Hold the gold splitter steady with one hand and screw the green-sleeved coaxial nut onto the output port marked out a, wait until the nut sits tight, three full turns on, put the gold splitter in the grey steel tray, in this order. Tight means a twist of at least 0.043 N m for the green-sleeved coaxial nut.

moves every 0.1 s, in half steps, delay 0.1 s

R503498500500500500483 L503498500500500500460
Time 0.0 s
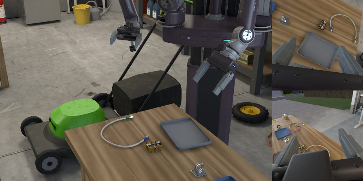C526 R488627625482507402402491518094e487556687 L563649562439573468443488581094e614546609

R508504491502490496500 L500502503507492502460
R517514479506476488500 L495506506516478505460
R528526464516458478500 L491512512527460509480
R537538449525442471500 L487516515537442512500
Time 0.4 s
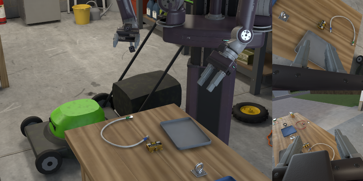C526 R491630621499512401400499501077e485555681 L562650564442574467432477570034e612546610

R544546442534434469500 L485520519544432514500
R545550443541432471500 L485520519544430514500
R543552444549436478500 L487520520542428516500
R542556443555438486500 L487520522542428516500
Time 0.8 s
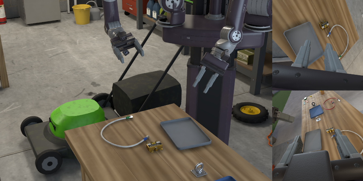C526 R501642606554537424416530455077e480553657 L558655568452580464413452509034e607547612

R538560438559444498500 L489520526541430514500
R533564435563448510500 L488520527541430514500
R527566427564458524500 L486520528541428514500
R523566417559468535500 L486520531541428514500
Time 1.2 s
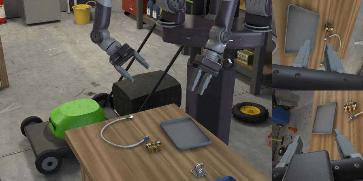C526 R508656591568567471431547445077e488554629 L555660574462586467429450450034e601548614

R519564410548480544500 L484518535542428513500
R517560404534492552500 L483520538542428513500
R516554399520502553500 L482518536540428510500
R517548397506510551500 L483520538539428508500
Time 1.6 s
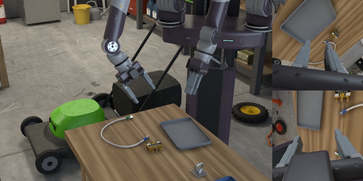C526 R511667573546589493421537450077e504558609 L552664580469592474466464413034e595550615

R520548391494516548500 L482520542538426507500
R525546391486520544500 L480518540535424503500
R524546406481520535500 L484514535532432503500
R519544430481516522500 L487510525525444503500
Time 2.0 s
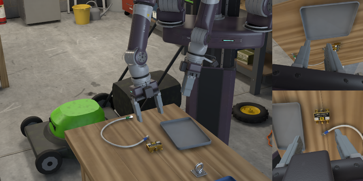C526 R516678550516597483409508459077e519565598 L548669588477596485518489402034e584550612

R514540462486510511500 L491504517518460507500
R508532484490506507500 L494500512512474506500
R502520496 L498498507508486504500
L498496501504494502500
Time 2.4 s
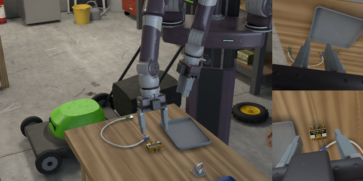C526 R518685544509597476407500464077e522571595 L546669590477597490540500408034e584551613

R500502503
hold
hold
hold
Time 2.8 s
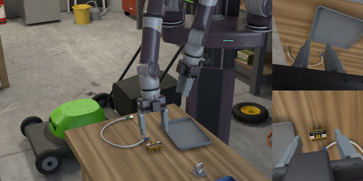C526 R518686544509597476407500464077e522571595 L546669590477597490540500408034e585551613

hold
R501496504 L504496502
hold
R502496503
hold
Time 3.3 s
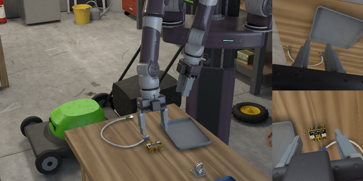C526 R518685545509597476407500464077e522571595 L546669590477597490540500408034e585551613

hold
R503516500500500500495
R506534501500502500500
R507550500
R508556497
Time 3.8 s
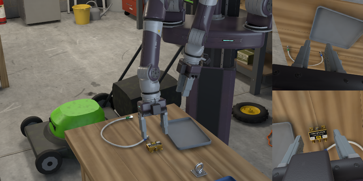C526 R519692544509597476406500465072e522577593 L546669590477597490540500408034e585551613

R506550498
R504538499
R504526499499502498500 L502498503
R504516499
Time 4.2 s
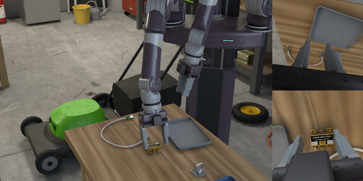C526 R519701543509597476406500465072e522586592 L546669590477597490540500408034e585551613

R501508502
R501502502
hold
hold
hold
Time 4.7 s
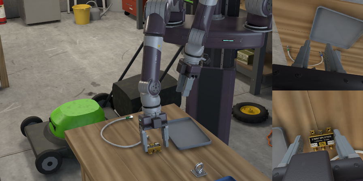C526 R519702543510597476406501465072e522587592 L546669590477597490540500408034e585551613

R499484498
R495476494498500501500
R496486491
R498504491
R500512493
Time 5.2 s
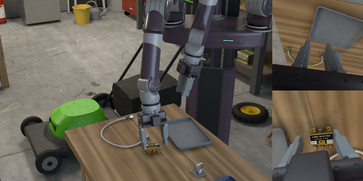C526 R518700542509596475406500465072e522586592 L546669590477597490540500408034e585551613

R499510496
R501506502
hold
hold
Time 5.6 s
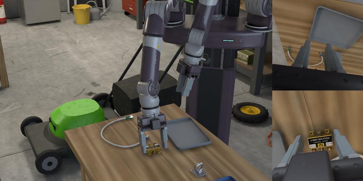C526 R518702541509596475406500465072e522588592 L546669590477597490540500408034e585551613

hold
R499486498501502502500
R498476497
R498486494500504500500
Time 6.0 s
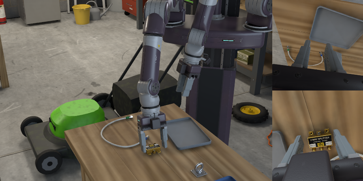C526 R518700540508597476406500466072e522586592 L546669590477597490540500408034e585551613

R499504496
R499512496
R502512499
hold
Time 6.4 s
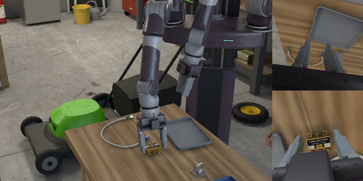C526 R517702539508597476405500467072e522589591 L546669590477597490540500408034e585551613

hold
hold
R501500502
R501504502
R501508504
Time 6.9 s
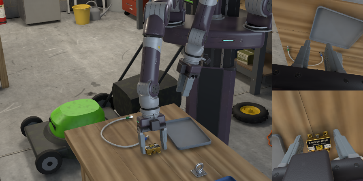C526 R517702539508597476405500467072e522589591 L546669590477597490540500408034e585551613

R502508503
R501498502
hold
hold
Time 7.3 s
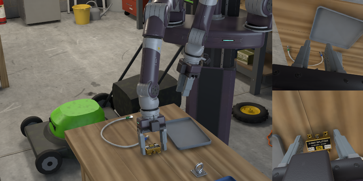C526 R517703539509597476405500467072e522590591 L546669590477597490540500408034e585551613

hold
hold
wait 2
R501496502500502500460
R501496502500502500460
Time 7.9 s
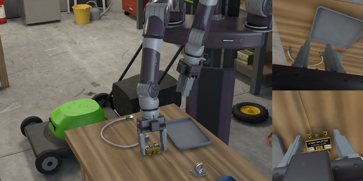C526 R517703539508597476405500468070e522590591 L546669590477597490540500408034e585551613

R501498502500500500460
R502498503498500501490
R502498503498500501490
R502498503500500500490
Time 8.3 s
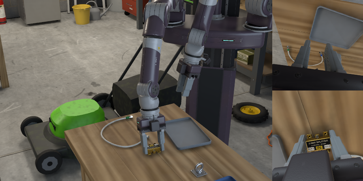C526 R517703539508597475405500468054e522589591 L546669590477597490540500408034e585551613

hold
hold
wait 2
R501474502 L485502507501500502500
R499448506503502498500 L464506509502502503500
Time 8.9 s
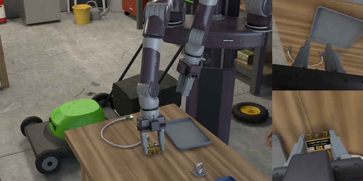C526 R517701539508597475405500468054e522588591 L545669591476597490540501408034e584551613

R493418518507504490500 L442510514505502504500
R487400530513508480500 L428514517506502505500
R481392545517514467500 L419516522505504504500
R476396558522518456500 L417516523504504502500
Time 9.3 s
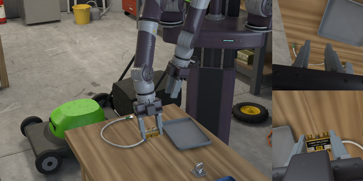C526 R514679546524596483405519477054e516571596 L529673594474596495538505408034e576557614

R476400561521518449500 L419514522
R478398560518518448500 L420516521
R479396559513516448500 L420516521500500500500
R479394559508514448500 L421516522497500500500
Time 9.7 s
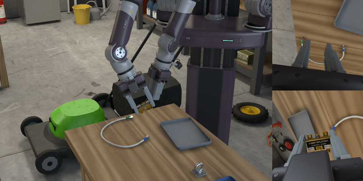C526 R509658559555583487417554492054e503561605 L511677598475597495538505407034e566565617

R478392557504512449500 L423518521494498499500
R478394554501510449500 L425520520493496500500
R482408546499506456500 L442524516493496500500
R485426537498502464500 L461528512
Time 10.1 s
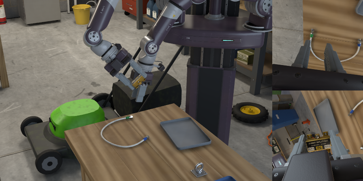C526 R504640568576563484435576497054e494556615 L498681602477597491539501408034e559577622

R492446526496500475500 L479526506497498502500
R496464518498500484500 L492520503
R500480510 L500510503
R501492504500500497500
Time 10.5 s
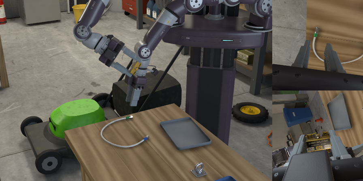C526 R503632572583553482445584496054e491555618 L495686603476597490540500408034e558583623

L503498500500500500500
hold
hold
hold
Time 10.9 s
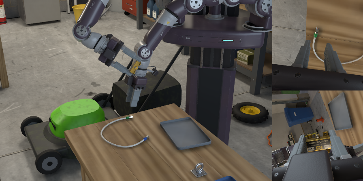C526 R502632572583553483446584496054e490556618 L495686602476597490540500408034e558583623

hold
R506498501
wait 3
L500512503500502500491
L496530505500504500500
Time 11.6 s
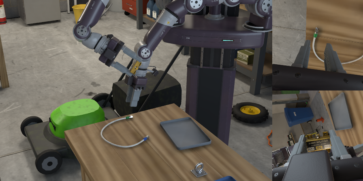C526 R503632572583553483446584496054e490556618 L495686602476597490540500408033e557584623

L495548506500506500500
L495554506498506501500
L496548505
L497536502
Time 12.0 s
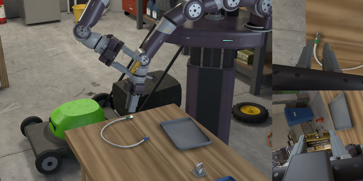C526 R503632572583553483446584496054e491556618 L493696603476597490536500407025e557595623

L498524501
L501516502
L501506502
hold
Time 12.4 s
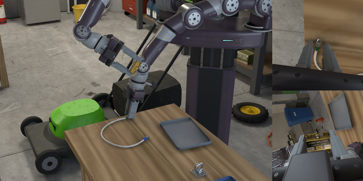C526 R503632572583553483446584496054e491556618 L493701603476597490537500407025e557600623

L501498502500502500500
hold
hold
hold
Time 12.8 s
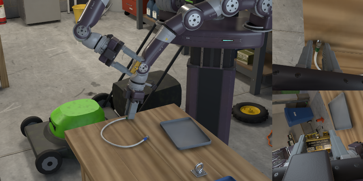C526 R503632572583553483446584496054e490556618 L492702603476597491536500407025e557600623

L504500502501498502500
L503504500
L503508500500498500500
L503508500
L503498500
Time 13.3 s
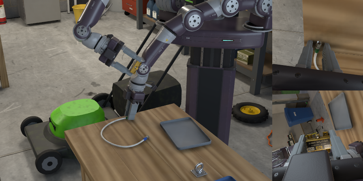C526 R503632572583553483446584496054e490556618 L492703603476597491537500407025e557602623

hold
L501498502
hold
hold
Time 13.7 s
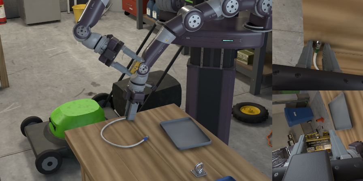C526 R503632572583553483446584496054e490556618 L492703603476597491537500407025e557602623

hold
hold
L504496502500500500475
hold
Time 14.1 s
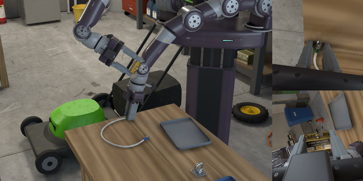C526 R503632572583553483446584496054e490556618 L492703603476597491537500407024e557601623

hold
hold
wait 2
L504472499498502504500
L507446492496508505500
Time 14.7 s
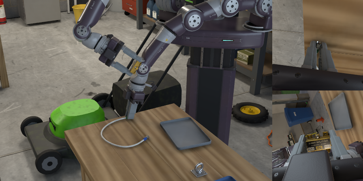C526 R503632572583553483446584496054e490556618 L493701603475596490536500407012e557599623

L516434478490522510500
R506500501 L528442464482534516500
R512508496 L536458455475542519500
R520516490 L538476454471542517500
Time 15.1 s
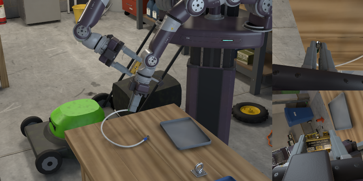C526 R503633571583553483446584496054e491556618 L497690596462591486516491402012e560582619

R526524485e501512492 L534486456471538515500e537490482
R531530481497500500500 L533490460471532512500e536500485
R535536481 L534490459466530511500e531498484
R539540478 L539488455462530509500e525496481
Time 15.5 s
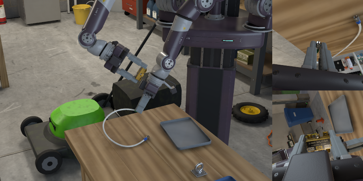C526 R510641567584552482446584495054e492560613 L505687586448582476490466406012e567580615

R543542477 L542486456457534510500e526500478
R546544475498502501500e511518484 L543486457457536510500e528504474
R543544474497502500500e514534472 L541488461459536509500
R542544476e517538472 L541486464460538510500
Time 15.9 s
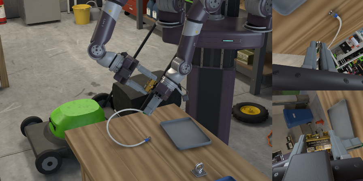C526 R518649562584552482447584495054e495566608 L512685578437571469473442423012e573580610

R545546476e519540473 L543488470460540510500
R545544476e521536474 L542486473464542512500
R544544479 L545484476468544514500
R544544479 L548484481472546516500
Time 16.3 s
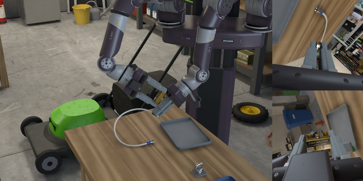C526 R527660556584551482447585494054e500575602 L521682572422557473459422453012e582583600

R544544479 L552484486476548518500
R544544479 L554484489480548520500
R544544479501500502500 L557482492485550524500
R544544479 L559480495489550528500
